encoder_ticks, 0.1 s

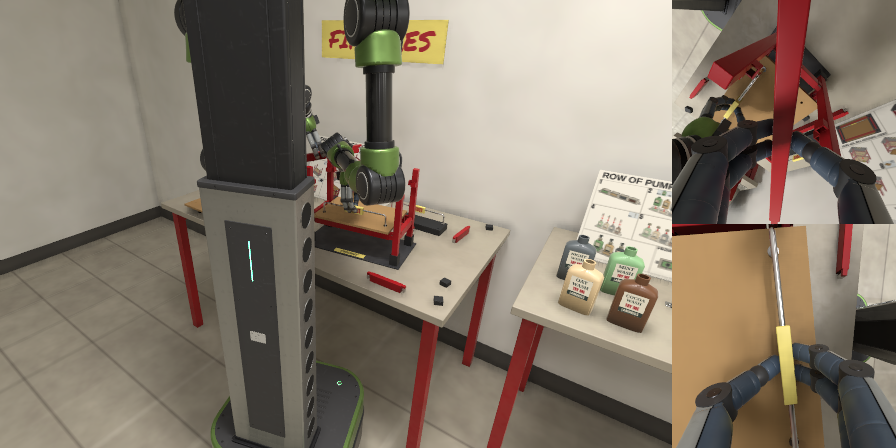R joints -37 -18 114 -34 -80 -136, 340 -119 915, -11 -21 -97, -98 18 7, 6, tips 0 -9 145, 12 13 146, -12 13 146. L joints -25 -6 130 -15 -91 -125, 426 42 1072, 3 -36 -93, 89 44 -14, 10, tips 0 12 145, 12 -15 146, -12 -15 146. Torso joints 761. Base. Camera -900 -442 1477, 86 27 -44, 30 -95 1
1626,1849,3350,1660,1139,497,6,0,-9,145,12,13,146,-12,13,146,1763,1982,3532,1881,1016,626,10,0,12,145,12,-15,146,-12,-15,146,761,0,0,2048

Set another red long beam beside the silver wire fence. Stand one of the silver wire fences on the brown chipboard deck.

1627,1849,3343,1659,1145,501,0,0,-6,144,12,10,145,-12,10,145,1763,1983,3532,1881,1015,626,0,0,-12,133,12,9,134,-12,9,135,761,0,0,2048
